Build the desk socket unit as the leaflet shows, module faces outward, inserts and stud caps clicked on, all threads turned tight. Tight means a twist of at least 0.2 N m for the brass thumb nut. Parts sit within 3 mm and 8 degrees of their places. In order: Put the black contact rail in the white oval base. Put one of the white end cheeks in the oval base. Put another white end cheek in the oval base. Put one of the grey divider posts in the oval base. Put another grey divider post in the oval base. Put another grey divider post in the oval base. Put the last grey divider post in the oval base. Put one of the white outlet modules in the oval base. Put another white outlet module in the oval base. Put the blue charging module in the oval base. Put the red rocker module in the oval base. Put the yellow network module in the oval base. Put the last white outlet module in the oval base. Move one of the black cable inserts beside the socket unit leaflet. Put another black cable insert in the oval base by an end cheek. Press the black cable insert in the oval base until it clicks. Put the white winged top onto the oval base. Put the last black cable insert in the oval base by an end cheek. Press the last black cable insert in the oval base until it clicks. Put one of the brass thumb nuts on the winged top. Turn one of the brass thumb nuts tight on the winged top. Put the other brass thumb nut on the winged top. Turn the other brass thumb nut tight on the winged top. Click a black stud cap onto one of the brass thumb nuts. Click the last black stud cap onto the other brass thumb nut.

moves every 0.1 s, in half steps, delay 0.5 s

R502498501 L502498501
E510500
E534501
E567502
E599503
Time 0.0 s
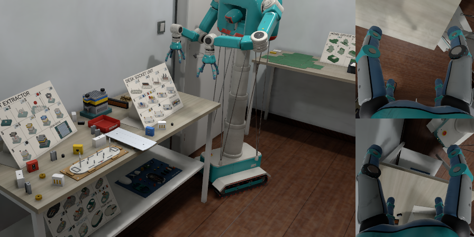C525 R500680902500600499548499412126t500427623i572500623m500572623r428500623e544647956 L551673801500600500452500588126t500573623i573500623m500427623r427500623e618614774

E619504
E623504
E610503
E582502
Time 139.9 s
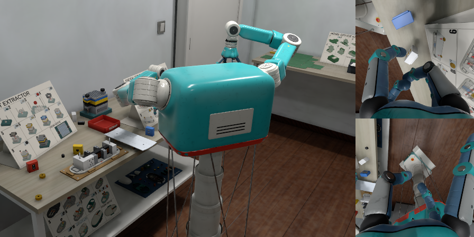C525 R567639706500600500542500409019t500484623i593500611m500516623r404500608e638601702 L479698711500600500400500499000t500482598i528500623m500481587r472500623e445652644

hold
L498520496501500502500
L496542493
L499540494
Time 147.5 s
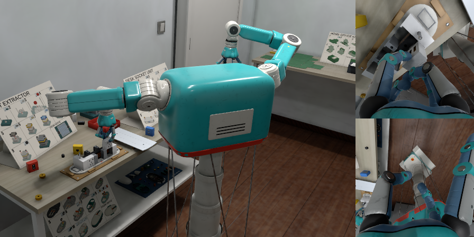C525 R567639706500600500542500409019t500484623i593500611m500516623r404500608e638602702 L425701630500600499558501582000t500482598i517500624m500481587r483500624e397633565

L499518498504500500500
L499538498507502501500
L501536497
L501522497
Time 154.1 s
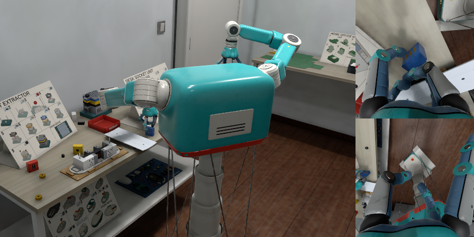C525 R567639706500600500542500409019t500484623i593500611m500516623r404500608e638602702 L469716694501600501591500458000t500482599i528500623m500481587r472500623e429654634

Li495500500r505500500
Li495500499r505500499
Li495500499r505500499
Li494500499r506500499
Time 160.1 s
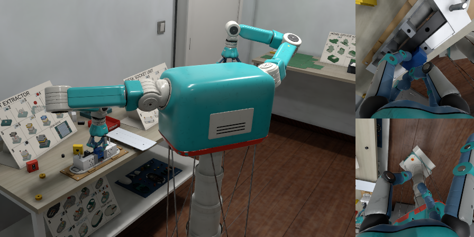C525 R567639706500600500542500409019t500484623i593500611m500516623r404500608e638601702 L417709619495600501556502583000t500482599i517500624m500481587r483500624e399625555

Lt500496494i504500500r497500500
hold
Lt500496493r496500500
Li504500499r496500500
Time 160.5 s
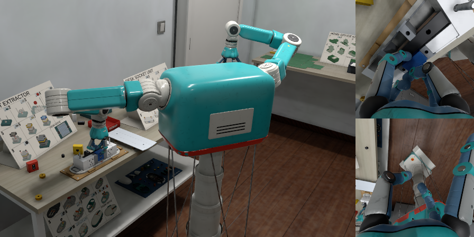C525 R567639706500600500542500409019t500484623i593500611m500516623r404500608e638601702 L417711619495600501556502583000t500482598i517500624m500481587r483500624e399628556

Lt500496492
Lt500496491i504500499r496500499
Lt500496490i504500500
Li505500500r496500499
Li504500500r495500500
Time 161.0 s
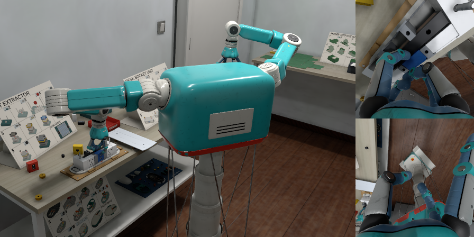C525 R567639706500600500542500409019t500484623i593500611m500516623r404500608e638601702 L417711619495600501556502583000t500482599i520500624m500481588r481500624e399628556

Li503500500
hold
hold
L499488498
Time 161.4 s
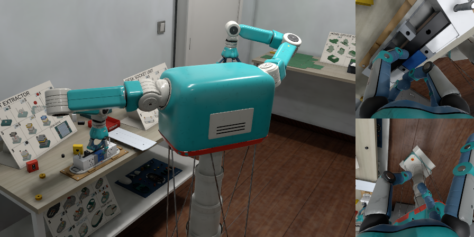C525 R567639706500600500542500409019t500484623i593500611m500516623r404500608e638601702 L417711619495600501556502583000t500482599i524500623m500481587r477500623e399628556

L499476498
L500462500t500495492
L502454499t500495491
L500450500
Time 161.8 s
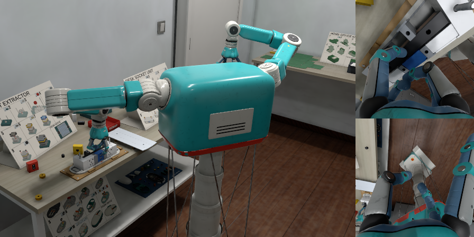C525 R567639706500600500542500409019t500484623i593500611m500516623r404500608e638601702 L417711619495600501556502583000t500482598i528500623m500481587r473500623e399628556

L500452500t500496491
L500470500
hold
hold
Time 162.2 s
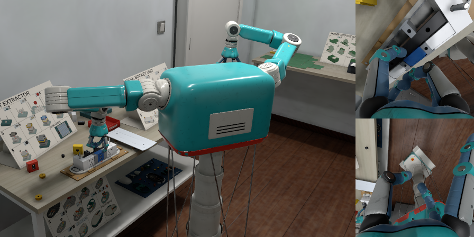C525 R567639706500600500542500409019t500484623i593500611m500516623r404500608e638601702 L417707619495600501557502582000t500482598i528500623m500481587r472500623e399624555

hold
hold
L477492492500502500500
L450486483
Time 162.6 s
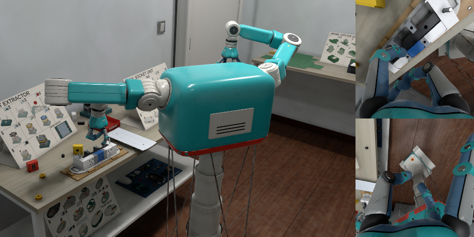C525 R567639706500600500542500409019t500484623i593500611m500516623r404500608e638601702 L417698619495600501556502583000t500482598i528500623m500481587r472500623e399617554

L422480476499504498500
L400476469499506498500
L387478465499506498500
L384482464499506498500
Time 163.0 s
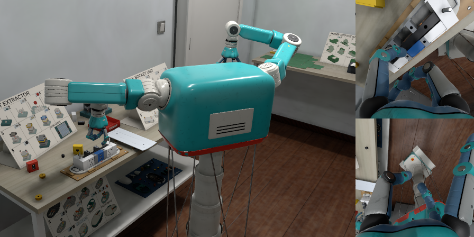C525 R567639706500600500542500409019t500484623i593500611m500516623r404500608e638601702 L417698619495600501557502582000t500483598i528500623m500481587r472500623e399617554

L384492464499508498500
L384502464499508498500
L383514462499508498500
L386522463499506498500
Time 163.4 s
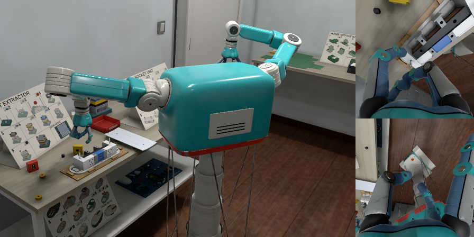C525 R567639706500600500542500409019t500484623i593500611m500516623r404500608e638601702 L398694613496600501559502580000t500482598i528500623m500481587r472500623e402607550

L389526466499506498500
L400530469499506498500
L435540480
L475544491
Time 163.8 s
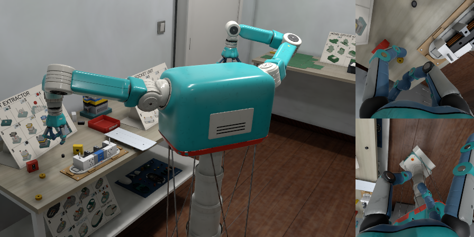C525 R567639706500600500542500409019t500484623i593500611m500516623r404500608e638601702 L373693606498600501563501577000t500482598i528500623m500481587r472500623e403604549

L495526498499502503500
L499506498
hold
hold
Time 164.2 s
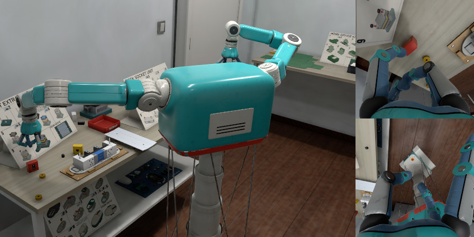C525 R567639706500600500542500409019t500484623i593500611m500516623r404500608e638601702 L350700600501600500566499575000t500482598i528500623m500481587r472500623e400618553

L501522497500504500500
L500542496503510501500e497518508
L501540497e497518508
L500524500
L502518499
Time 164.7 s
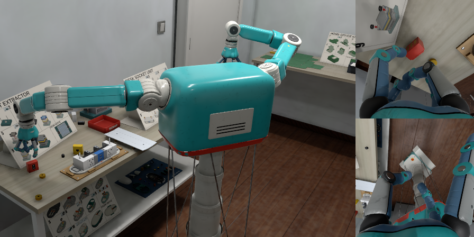C525 R567639706500600500542500409019t500484623i593500611m500516623r404500608e638601702 L348705599500600500567500574000t500482598i528500623m500481587r472500623e399624555

L501516497
L499510498
hold
hold
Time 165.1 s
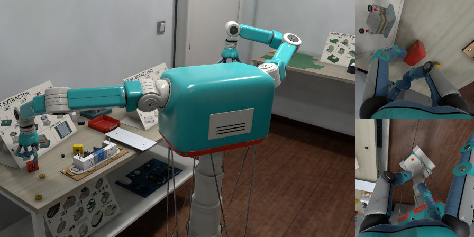C525 R567639706500600500542500409019t500484623i593500611m500516623r404500608e638601702 L348712599500600501570499571000t500483598i528500623m500481587r472500623e399627556

hold
Li497500501r503500501
hold
Li497500501r503500501
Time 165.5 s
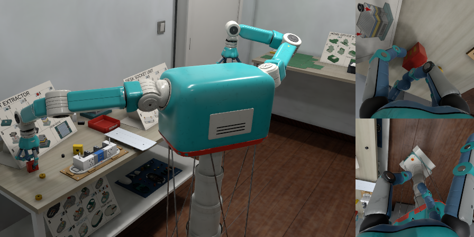C525 R567639706500600500542500409019t500484623i593500611m500516623r404500608e638601702 L348716599500600501570499571000t500482598i528500623m500481587r472500623e398630557

Li496500501r503500501
Li496500500r504500501
Li495500500r504500500
Li494500499r506500499
Li494500499r506500499
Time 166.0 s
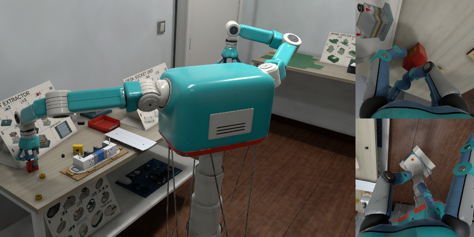C525 R567639706500600500542500409019t500484623i593500611m500516623r404500608e638601702 L348716599500600501570499571000t500482598i526500624m500481587r474500624e398630557

Li494500499r506500499
Li496500499
Li497500499r505500499
Li495500498r507500497
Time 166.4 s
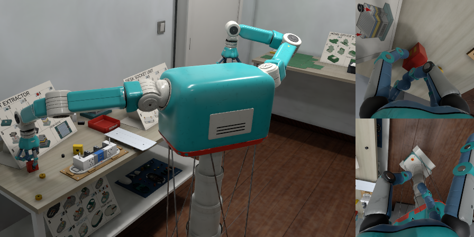C525 R567639706500600500542500409019t500484623i593500611m500516623r404500608e638601702 L348716599500600501570499571000t500483598i522500625m500481587r477500625e398630557

L502494499i494500497r508500497
L502472499500496500500i493500497
L504448498500488500500i492500497r508500497
L520430496500464500500
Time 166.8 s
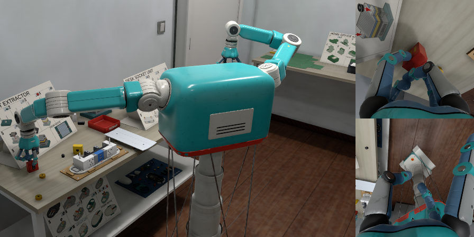C525 R567639706500600500542500409019t500484623i593500611m500516623r404500608e638601702 L348716599500600501570499571000t500482598i517500624m500481587r482500624e398630557

L542422494498440501500
L552426491499426503500
L552436491501422502500
L550442492500422500500
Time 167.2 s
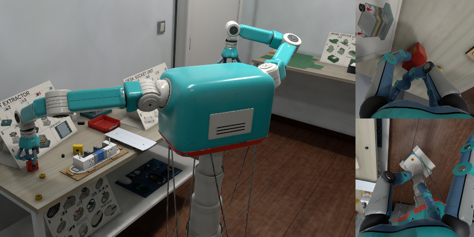C525 R567639706500600500542500409019t500484623i593500611m500516623r404500608e638601702 L348714599500600501570499572000t500482598i517500624m500481587r483500624e399628556

L551442494500420500500
L551442494501420502500
L551444494499422503500
L551448498501422502500
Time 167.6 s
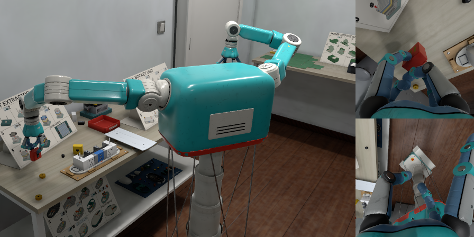C525 R567639706500600500542500409019t500484623i593500611m500516623r404500608e638601702 L356698598498600500537501593000t500482598i517500624m500481587r483500624e401612551

L549454503501422502500
L549462512501420502500
L554470521501420502500
L554478530501422502500
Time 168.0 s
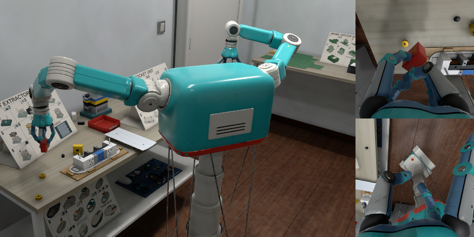C525 R567639706500600500542500409019t500484623i593500611m500516623r404500608e638601702 L367686596497600499479500598000t500482598i517500624m500481587r483500624e407596548

L554484537501422502500
L555492544501420502500
L556498547501420502500
L553506544502422504500
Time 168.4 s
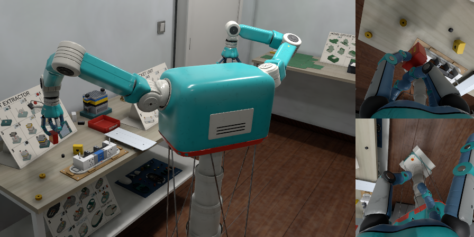C525 R567639706500600500542500409019t500484623i593500611m500516623r404500608e638601702 L378677597496600497429499570000t500482598i517500624m500481587r483500624e414585547

L545514537500422504500e464556501
L532530526500420504500e456588494
L519548515503420505500e459608486
L510566506503422505500e466618486
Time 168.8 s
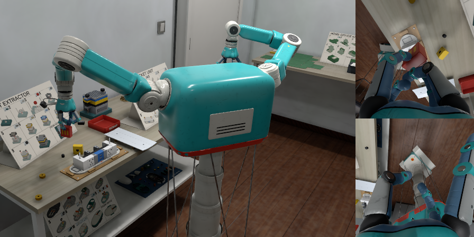C525 R567639706500600500542500409019t500484623i593500611m500516623r404500608e638601702 L390674605496600496402497518000t500482598i517500624m500481587r483500624e414582550

L504574503501426506500e474610493
L503570501500448504500e484588499
L502560499501472502500
L501534497
